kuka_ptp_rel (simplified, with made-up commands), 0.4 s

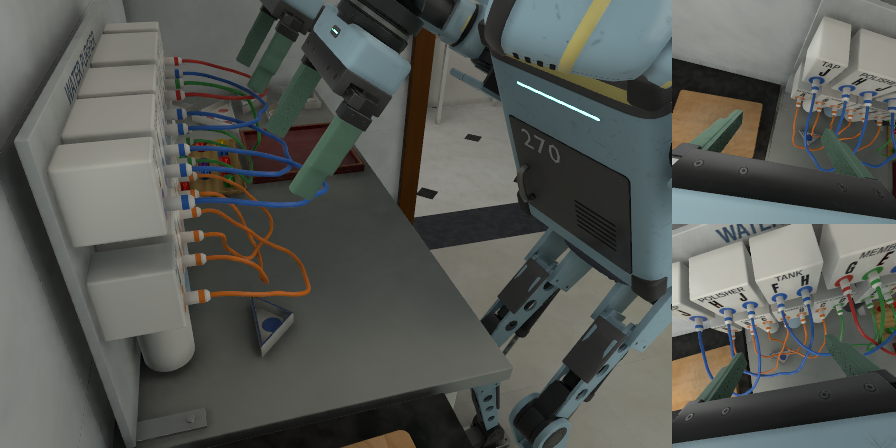R joints 145 22 -90 85 -95 91 -110, 602 -101 1206, 54 -6 -84, -14 -99 -2, 110. L joints 145 30 -92 82 -90 81 -134, 635 148 1206, 54 -10 -83, -14 -99 2, 110. Torso joints 411. Base. Camera 771 548 1409, -34 -76 -56, -92 40 1

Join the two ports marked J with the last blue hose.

END
